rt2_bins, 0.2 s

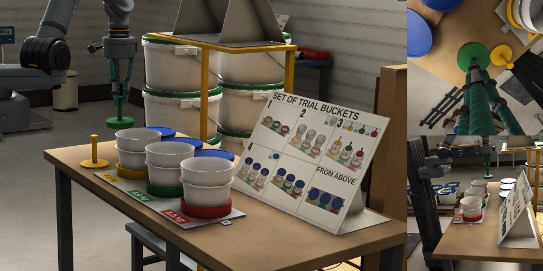R 507 113 184, 0 0 -100, -12 -99 0, 20. Base. Camera -443 -1768 606, 54 80 -25, 83 -56 2

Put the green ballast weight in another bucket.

0 124 94 146 128 128 128 255 128 128 128
